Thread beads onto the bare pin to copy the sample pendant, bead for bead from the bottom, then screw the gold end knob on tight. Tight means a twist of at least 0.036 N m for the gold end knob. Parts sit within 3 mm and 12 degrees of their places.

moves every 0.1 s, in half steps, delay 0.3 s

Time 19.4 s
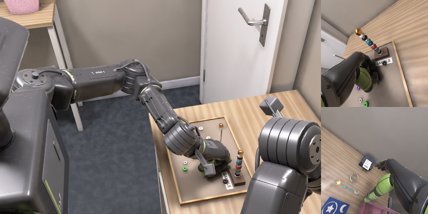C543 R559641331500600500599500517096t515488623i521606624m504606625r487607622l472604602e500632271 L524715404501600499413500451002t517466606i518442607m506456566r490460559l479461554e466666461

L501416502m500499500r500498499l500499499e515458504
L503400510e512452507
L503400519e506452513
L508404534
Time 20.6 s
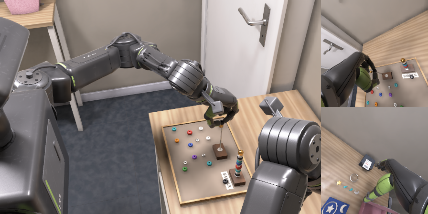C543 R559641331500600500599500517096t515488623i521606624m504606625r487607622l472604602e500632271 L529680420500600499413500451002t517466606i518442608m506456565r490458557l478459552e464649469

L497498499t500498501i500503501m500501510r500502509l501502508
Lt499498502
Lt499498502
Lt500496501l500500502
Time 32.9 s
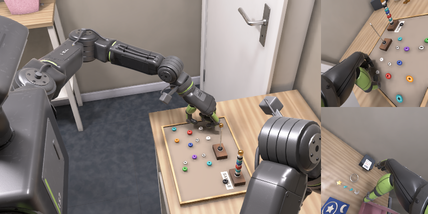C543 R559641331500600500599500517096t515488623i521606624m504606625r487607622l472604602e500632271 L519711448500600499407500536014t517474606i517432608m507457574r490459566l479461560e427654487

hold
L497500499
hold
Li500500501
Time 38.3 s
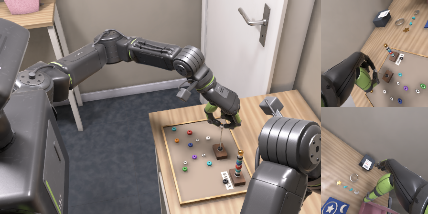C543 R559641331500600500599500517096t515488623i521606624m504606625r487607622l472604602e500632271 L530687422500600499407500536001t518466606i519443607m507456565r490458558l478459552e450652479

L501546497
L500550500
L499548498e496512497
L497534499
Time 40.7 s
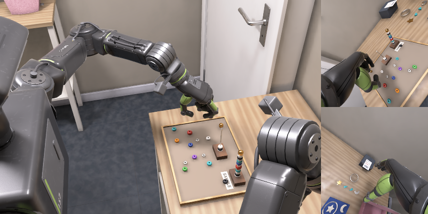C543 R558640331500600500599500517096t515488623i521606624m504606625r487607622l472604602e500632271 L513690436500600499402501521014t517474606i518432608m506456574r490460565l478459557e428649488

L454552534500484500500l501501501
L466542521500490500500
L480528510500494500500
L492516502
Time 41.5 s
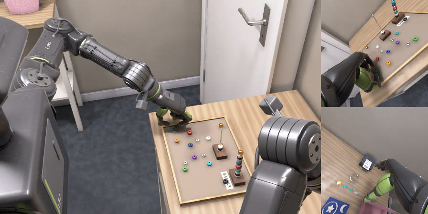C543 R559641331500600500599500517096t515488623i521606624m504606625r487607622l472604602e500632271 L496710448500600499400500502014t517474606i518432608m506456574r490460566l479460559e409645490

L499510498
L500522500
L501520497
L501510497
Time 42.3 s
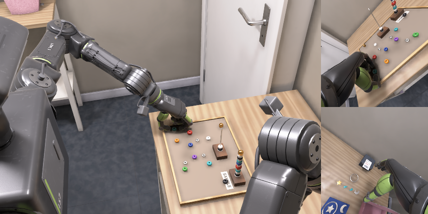C543 R559641331500600500599500517096t515488623i521606624m504606625r487607622l472604602e500632271 L497715448500600499400500502014t517474606i518432608m506456574r490460566l479460559e410647490

Lt500495500i500505500
hold
Li500505500
L499498498i500505500
Li500505500
Lt500502500i501505500
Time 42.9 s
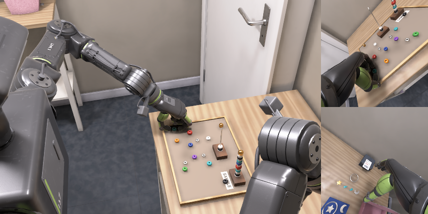C543 R558641331500600500599500517096t515488623i521606624m504606625r487607622l472604602e500632271 L497715448500600499400500502009t517471606i518435608m506456574r490460566l479460559e410647490

Lt500504500i501505500
Li501505500
Li500505500
Li500505500
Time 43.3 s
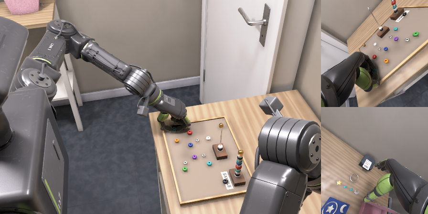C543 R559641331500600500599500517096t515488623i521606624m504606625r487607622l472604602e500632271 L497715448500600499400500502005t517469606i518441608m506456574r490460566l479460559e410647490

Lt500499499i500501499
Lt500496499i500502498m500500498r500500498l500500499
Lt500495499m500500497r500500497l500500497
Li501503498
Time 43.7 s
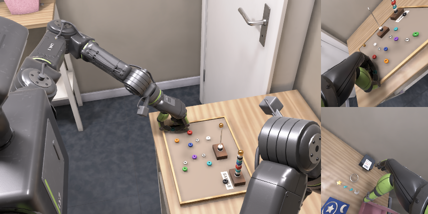C543 R559641331500600500599500517096t515488623i521606624m504606625r487607622l472604602e500632271 L497715448500600499400500502006t517472606i519446608m506456574r490460566l479460559e410647490

Li501504498m500500497r500500497
Lt500498499m500500497r500500497l501499498
Lm500500497l501499498
Lm500500497r500500497l501499498
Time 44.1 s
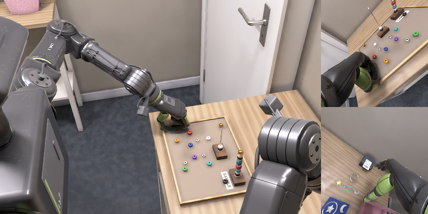C543 R558641331500600500599500517096t515488623i521606624m504606625r487607622l472604602e500632271 L497715448500600499400500502003t517469606i519445608m506456571r490460564l478460557e410647490

Lm500500497l500500498
hold
Lm500499498r500499498l500499498
hold
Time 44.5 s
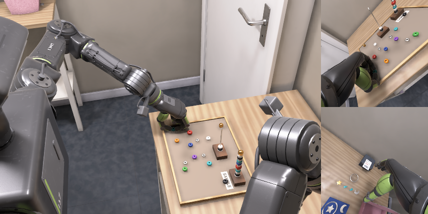C543 R558641331500600500599500517096t515488623i521606624m504606625r487607622l472604602e500632271 L497715448500600499400500502003t518469606i519445608m506456568r490460561l479459554e410647490

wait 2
L499492498m500500499r500499499
L504482494
L520460481502504499500
L537442466500506500500
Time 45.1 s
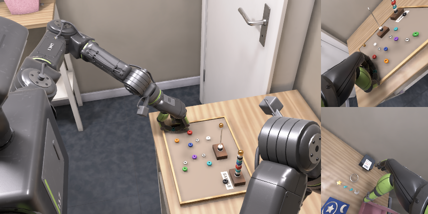C543 R559641331500600500599500517096t515488623i521606624m504606625r487607622l472604602e500632271 L497715448500600499400500502003t518469606i519445608m506455565r490459558l478458552e410647490

L551436455500508500500e564514493
L560438450500510500500e577514489
L564440448500510500500e584512485
L562442449500508500500e585512478
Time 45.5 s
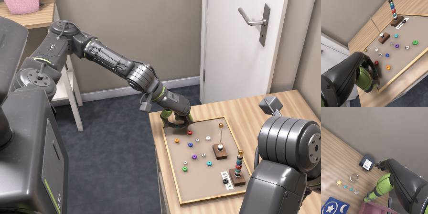C543 R558641331500600500599500517096t515488623i521606624m504606625r487607622l472604602e500632271 L501708445500600499400500504003t518469606i519445608m506455564r490458557l478458552e414648490

L560442450502510499500e585506474
L558442451502510499500
L552450456500508500500
L545456464499506498500
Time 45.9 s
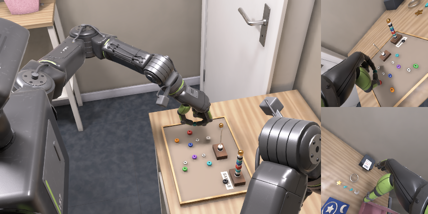C543 R559641331500600500599500517096t515488623i521606624m504606625r487607622l472604602e500632271 L515695434500600499401500511003t518469606i519445608m506455564r490458557l478458552e432651487

L536468473499504498500
L526478480499504498500
L516486488
L509494491
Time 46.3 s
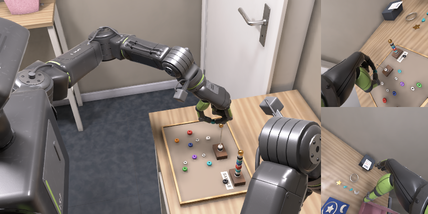C543 R559641331500600500599500517096t515488623i521606624m504606625r487607622l472604602e500632271 L526685425500600499402500517003t518469606i519445608m506455564r490458557l478458552e447650481

L504502494
L501504497
hold
L497500499
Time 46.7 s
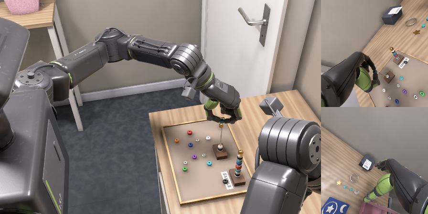C543 R559641331500600500599500517096t515488623i521606624m504606625r487607622l472604602e500632271 L531682422500600499402500519003t518469606i519445608m506455564r490458557l478458552e452650478

L497500499
hold
hold
L498506501
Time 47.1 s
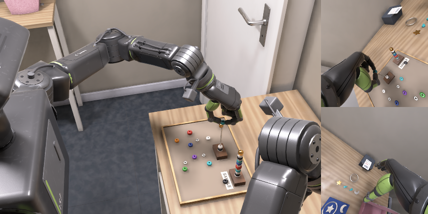C543 R559641331500600500599500517096t515488623i521606624m504606625r487607622l472604602e500632271 L531683422500600499402500519003t518469606i519445608m506455564r490458557l478458552e452650478

L498512501
L498514501
L497512499
L497512499
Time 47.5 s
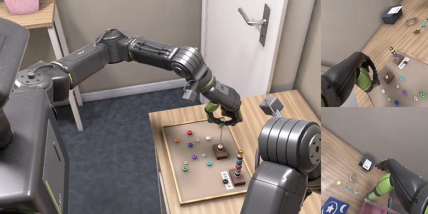C543 R559641331500600500599500517096t515488623i521606624m504606625r487607622l472604602e500632271 L531684422500600499402500519003t518469606i519445608m506455564r490458557l478458552e452650478

L497512499
L497516499
L497524499
L497536499
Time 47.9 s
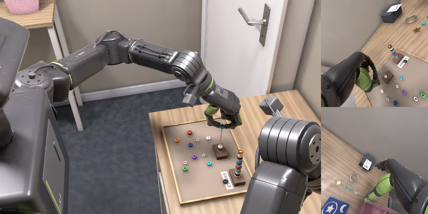C543 R559641331500600500599500517096t515488623i521606624m504606625r487607622l472604602e500632271 L531687422500600499402500519003t518469606i519445608m506455564r490458557l478458552e451652478

L497546499
L496550497
L498548496
L497536499
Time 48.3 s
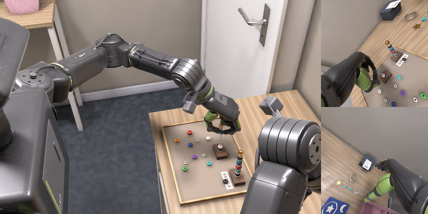C543 R559641331500600500599500517096t515488623i521606624m504606625r487607622l472604602e500632271 L531694422500600499402500519003t518469606i519445608m506455564r490458557l478458552e450654478

L497520499
L498508501
hold
hold
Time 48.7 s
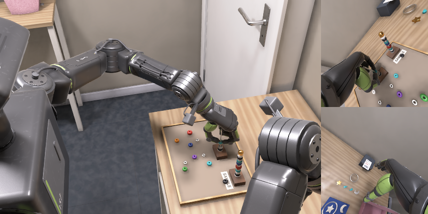C543 R559641331500600500599500517096t515488623i521606624m504606625r487607622l472604602e500632271 L531703422500600499402500519003t518469606i519445608m506455564r490458557l478458552e449658478

L497498499
hold
hold
hold
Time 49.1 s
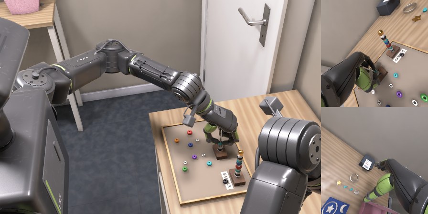C543 R559641331500600500599500517096t515488623i521606624m504606625r487607622l472604602e500632271 L531704422500600499402500519003t518469606i519445608m506455564r490458557l478458552e449659478

L500496500t500499499i500502499
L500488500t501500500i500501500
L498454501t500502500i500498500e507476501
L497418499t500505501i500496499e511462504
L497400499t499507499i499487499m500501502r500500502l500501501e514458502
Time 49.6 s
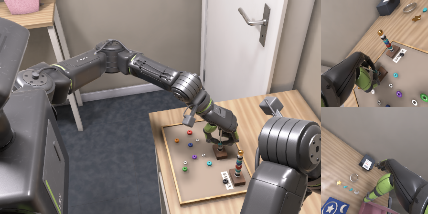C543 R559641331500600500599500517096t515488623i521606624m504606625r487607622l472604602e500632271 L531704422500600499402500519003t518469606i519445608m506455564r490458557l478458552e449659478

L491408500501502502500t499507500m500501505l500502503
L469450520501506502500t500501500i499492500m500500506r500501506l500501502
L447500542500510500500t500498500i499498500m500500506l501501505
L440536550500512500500m500500505r500500504
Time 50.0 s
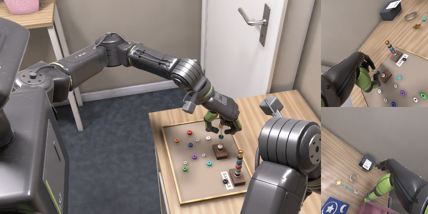C543 R559641331500600500599500517096t515488623i521606624m504606625r487607622l472604602e500632271 L531690422500600499402501519010t518473607i519440608m506455564r490458558l478458552e450652478

L444550545500512500500r500500502l500501504
L453562536500512500500m500500502r500500502
L465570528500512500500l500500502
L480572514500510500500m500500501
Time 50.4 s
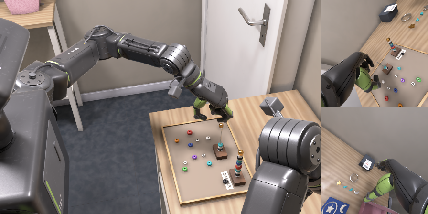C543 R559641331500600500599500517096t515488623i521606624m504606625r487607622l472604602e500632271 L522687429500600500403500525015t517474606i517432608m506456572r490459563l479460557e440650484

L494568505500508500500r500501501
L500550500500506500500
L499532498
L497516499
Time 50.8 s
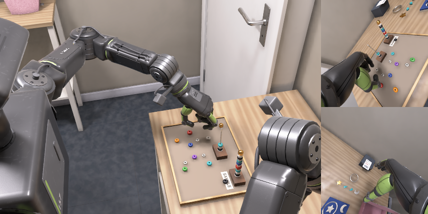C543 R558641331500600500599500517096t515488623i521606624m504606625r487607622l472604602e500632271 L514702435500600500406500533014t517473606i517432608m506456574r490459565l479461559e429652487

L497508499
hold
hold
hold
